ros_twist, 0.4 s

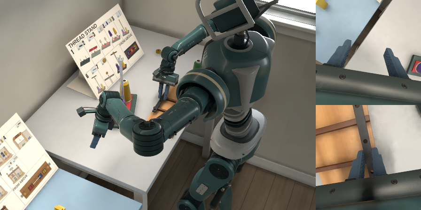R 377 -62 34, -6 33 -94, 99 15 -1, 16. L 368 426 203, 30 17 -94, 51 -86 0, 67. Base. Camera -412 1210 1404, 39 -61 -69, -84 -55 1

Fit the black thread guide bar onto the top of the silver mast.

right_twist: {linear: {x: 0.000, y: 0.000, z: 0.022}, angular: {x: 0.00, y: 0.00, z: 0.00}}
right_gripper: {position: 0.000}
left_twist: {linear: {x: 0.000, y: 0.000, z: 0.000}, angular: {x: 0.00, y: 0.00, z: 0.00}}
left_gripper: {position: 0.067}
cmd_vel: {linear: {x: 0.000, y: 0.000}, angular: {z: 0.000}}
